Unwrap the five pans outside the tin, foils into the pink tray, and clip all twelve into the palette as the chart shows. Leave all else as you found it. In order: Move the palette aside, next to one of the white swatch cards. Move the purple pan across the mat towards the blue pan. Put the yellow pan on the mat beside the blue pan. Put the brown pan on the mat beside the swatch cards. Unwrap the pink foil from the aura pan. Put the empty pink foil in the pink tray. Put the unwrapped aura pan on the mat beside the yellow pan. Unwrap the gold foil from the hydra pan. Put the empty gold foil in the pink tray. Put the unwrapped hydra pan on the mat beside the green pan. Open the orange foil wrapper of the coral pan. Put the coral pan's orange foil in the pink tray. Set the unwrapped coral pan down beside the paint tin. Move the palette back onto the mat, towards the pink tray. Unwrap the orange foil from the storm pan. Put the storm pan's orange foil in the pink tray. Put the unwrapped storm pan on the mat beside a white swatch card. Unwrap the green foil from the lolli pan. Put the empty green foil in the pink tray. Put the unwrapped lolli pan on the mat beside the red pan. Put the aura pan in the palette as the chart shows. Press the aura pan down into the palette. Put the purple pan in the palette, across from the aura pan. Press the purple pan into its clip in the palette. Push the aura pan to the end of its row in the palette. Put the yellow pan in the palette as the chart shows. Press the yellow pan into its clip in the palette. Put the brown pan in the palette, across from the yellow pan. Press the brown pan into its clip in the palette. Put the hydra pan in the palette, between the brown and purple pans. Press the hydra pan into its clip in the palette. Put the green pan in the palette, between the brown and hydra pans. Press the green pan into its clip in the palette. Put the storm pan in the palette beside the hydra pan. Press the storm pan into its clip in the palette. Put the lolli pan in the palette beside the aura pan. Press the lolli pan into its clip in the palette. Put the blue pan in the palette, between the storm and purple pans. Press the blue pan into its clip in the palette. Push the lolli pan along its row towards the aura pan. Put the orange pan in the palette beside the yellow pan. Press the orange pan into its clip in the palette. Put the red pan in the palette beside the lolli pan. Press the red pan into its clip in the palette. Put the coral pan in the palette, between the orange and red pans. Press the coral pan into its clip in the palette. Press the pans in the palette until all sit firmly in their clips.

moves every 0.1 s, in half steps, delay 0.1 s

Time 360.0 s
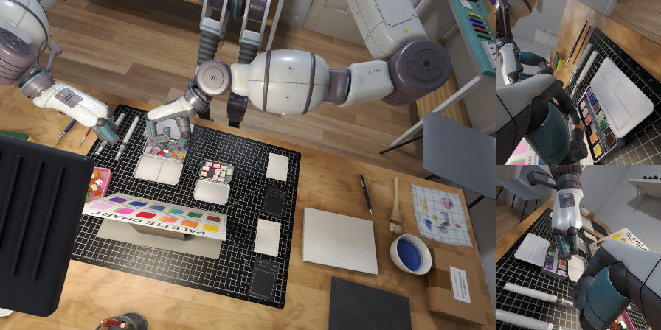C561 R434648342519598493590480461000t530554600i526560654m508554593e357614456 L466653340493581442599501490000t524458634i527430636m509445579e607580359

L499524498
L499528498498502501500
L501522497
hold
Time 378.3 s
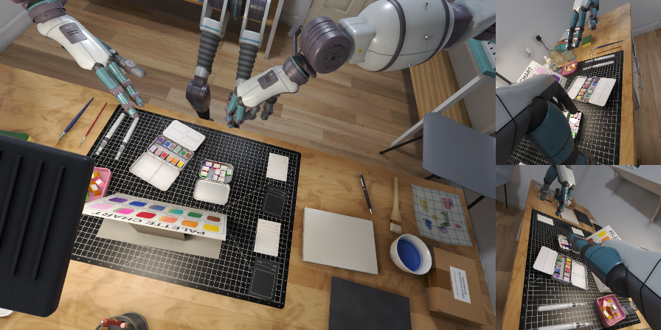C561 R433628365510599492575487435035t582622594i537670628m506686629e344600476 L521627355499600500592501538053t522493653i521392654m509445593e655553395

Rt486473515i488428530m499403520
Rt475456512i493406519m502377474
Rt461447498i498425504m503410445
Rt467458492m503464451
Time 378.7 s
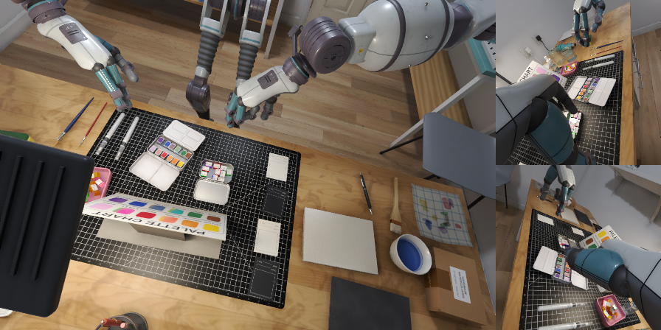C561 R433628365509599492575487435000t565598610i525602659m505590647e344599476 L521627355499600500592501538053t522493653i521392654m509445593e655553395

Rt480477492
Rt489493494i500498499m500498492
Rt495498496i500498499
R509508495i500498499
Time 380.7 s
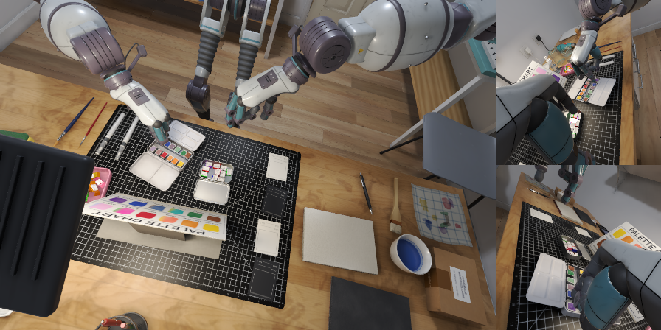C561 R464654350514598487571481432000t530554600i526559653m508554593e368629461 L521627355499600500592501538053t522493653i521392654m509445593e655553395

R503514496
R500512500
R496510502
R496506502
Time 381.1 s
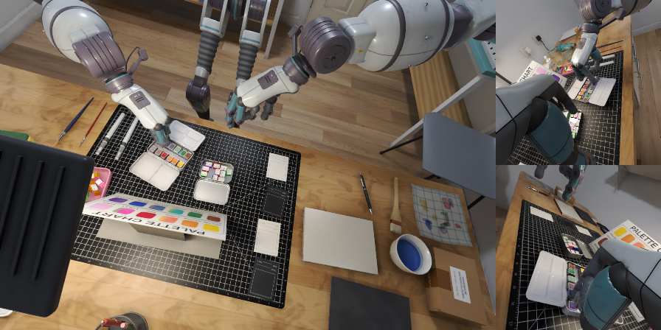C561 R465656349514598487571481432000t530554600i526559653m508554593e369629461 L521627355499600500592501538053t522493653i521392654m509445593e655553395

R496506502i500502501
R496506502
R496506502500500500500
R496506502i500499500
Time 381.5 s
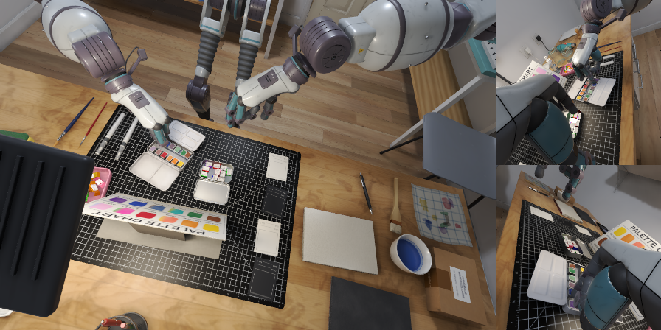C561 R464656349515598487571480432000t530554600i526561654m508554593e368629461 L521627355499600500592501538053t522493653i521392654m509445593e655553395

R496506502
hold
Ri500497499
hold
hold
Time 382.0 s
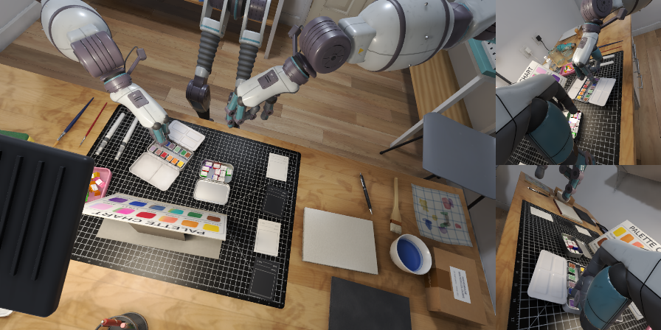C561 R464656350515598486571480432000t530555600i526561654m508554593e368629462 L521627355499600500592501538053t522493653i521392654m509445593e655553395

R498500501
R500492500i500497499
R501484497
R508478493i500499500
R528484485
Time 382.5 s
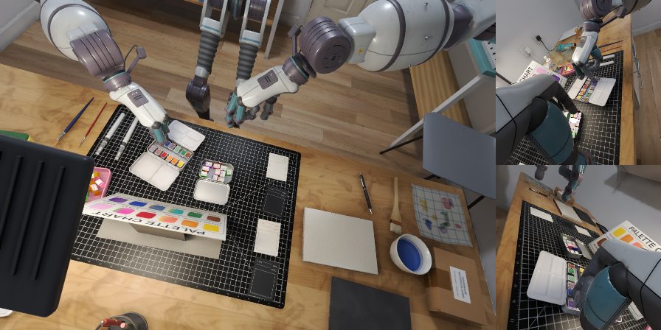C561 R464655349515598487571480432000t530555600i526560654m508554593e368629461 L521627355499600500592501538053t522493653i521392654m509445593e655553395

R550492475
R561500469i500500501
R558504468
R539504479
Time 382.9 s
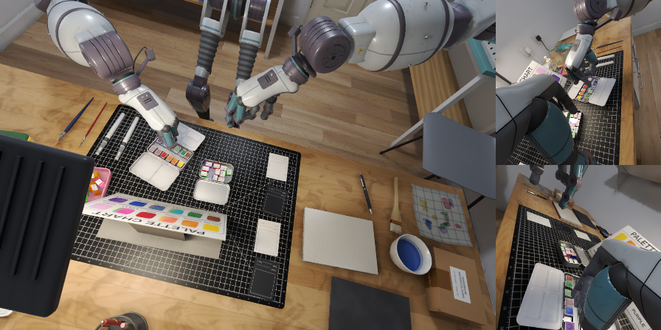C561 R472652345515598487571480432000t530554600i526560654m508554593e374632453 L521627355499600500592501538053t522493653i521392654m509445593e654553395

R518504492i500498500
hold
hold
Ri500499500
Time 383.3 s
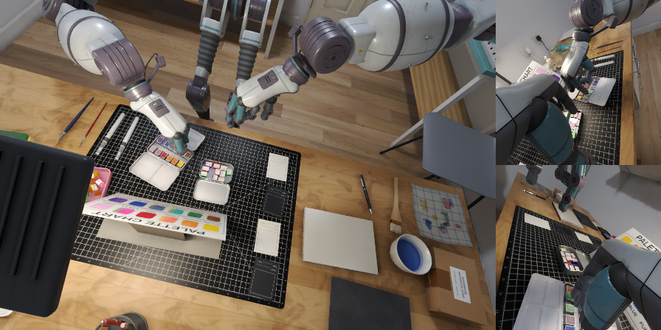C561 R477653342514598487571480432000t530555600i526559653m508554593e379634449 L521627355499600500592501538053t522493653i521392654m509445593e654553395

Ri500501500
R500502500497500499500i500501500
R498502501492498493500
R498502501487494484500i500501500
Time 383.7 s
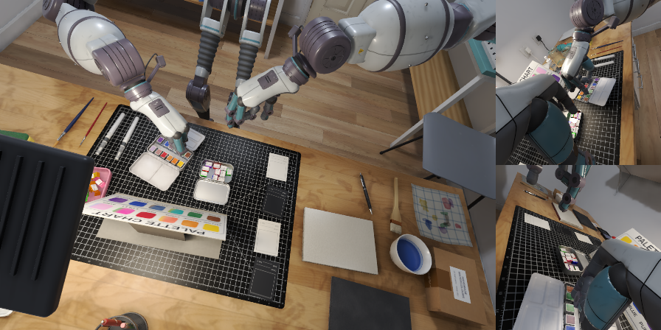C561 R477653342515598485571479433000t530554600i526559653m508554593e378634450 L521627355499600500592501538053t522493653i521392654m509445593e655553395

R497504504481492478500
R499506503479492475500
R496508502478492473500
R497506499478492473500
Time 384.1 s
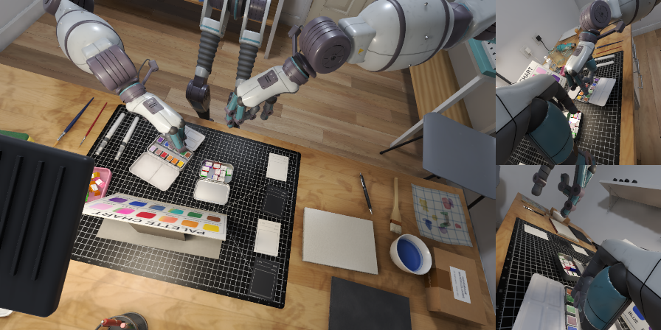C561 R478654342531592475570460440000t530554600i526559653m508554593e376635458 L521627355499600500592501538053t522493653i521392654m509445593e655553395

R498508501481494478500
R498506501484496484500
hold
hold
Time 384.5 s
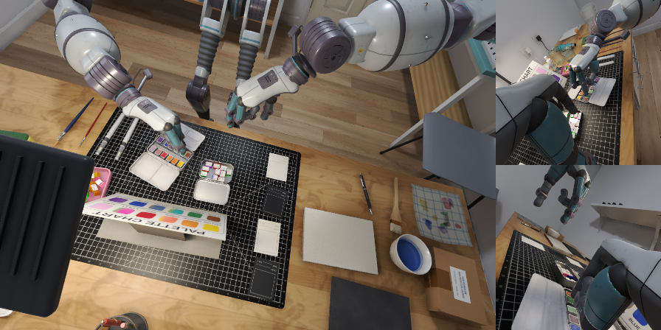C561 R478654342544583465565444449000t530554600i526559653m508554593e373634465 L521627355499600500592501538053t522493653i521392654m509445593e655553395

R500500500499500498500
hold
hold
R500508500502500499500
